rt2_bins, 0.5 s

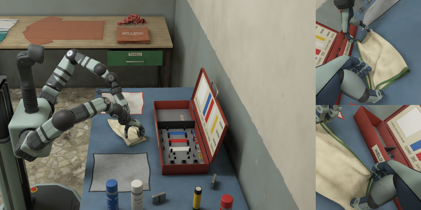R 554 -74 32, -1 1 -100, 91 42 0, 62, tips 13 2 104, 18 76 105, 3 76 105, -11 77 102. L 488 109 35, 0 0 -100, -57 82 -1, 49, tips 13 -8 104, 18 -70 105, 3 -70 105, -10 -70 102. Base. Camera 528 -1606 1132, 8 85 -52, 100 -8 3

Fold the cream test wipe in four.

0 128 128 139 128 128 128 58 128 128 128 128 128 128 128 128 128 128 128 128 127 129 154 128 128 136 101 128 128 128 128 128 128 128 128 128 128 128 128 128 128 128
